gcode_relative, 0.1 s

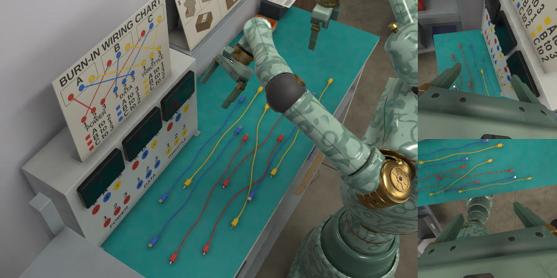R 379 -226 468, 0 1 -100, 0 -100 -1, 110. L 573 102 414, 33 58 -74, 87 -50 0, 110. Base. Camera 146 931 1369, 29 -55 -78, -88 -48 0

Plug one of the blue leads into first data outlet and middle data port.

T1 G91 G1 X0.1 Y0.4 Z0.0
T2 G91 G1 X0.1 Y0.4 Z-0.1
M100 (base) 5.2 18.0 2.6
